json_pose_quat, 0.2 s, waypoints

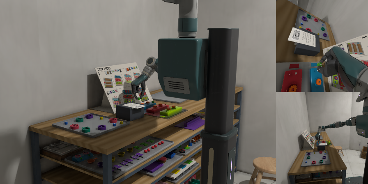R 562 -382 94, -1 0 -100, 52 86 0, 5, tips 15 32 124, 16 58 125, 7 45 67, -10 41 59, -22 41 54. Base. Camera -500 1061 484, 58 -79 -20, -80 -59 0
{"arm": {"position": [0.562, -0.382, 0.094], "rotation": [0.004, -0.268, -0.964, 0.001], "gripper": 0.005, "thumb": [0.015, 0.032, 0.124], "index": [0.016, 0.058, 0.125], "middle": [0.007, 0.045, 0.067], "ring": [-0.010, 0.041, 0.059], "little": [-0.022, 0.041, 0.054]}, "base": [0.000, 0.000, 0.000]}

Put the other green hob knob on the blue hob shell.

{"arm": {"position": [0.563, -0.396, 0.060], "rotation": [0.005, -0.217, -0.976, 0.001], "gripper": 0.000, "thumb": [0.016, 0.038, 0.122], "index": [0.017, 0.053, 0.124], "ring": [-0.010, 0.042, 0.059], "little": [-0.021, 0.041, 0.054]}}
